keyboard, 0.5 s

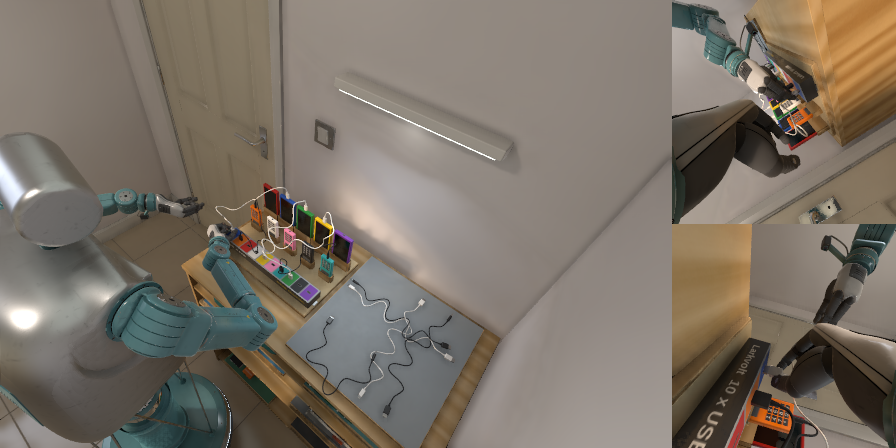R -296 968 886, 44 47 77, -82 -15 56, 2, tips 13 35 124, 16 59 125, 6 45 63. L -428 909 959, 61 22 76, -78 0 63, 12, tips 15 -28 124, 15 -65 125, 6 -44 74. Base. Camera 1843, 6 71 70, 100 -9 0

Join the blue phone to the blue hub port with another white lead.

R> a1 f2 x2 thumb 3 7 -5 index 1 -7 -5 L> x1
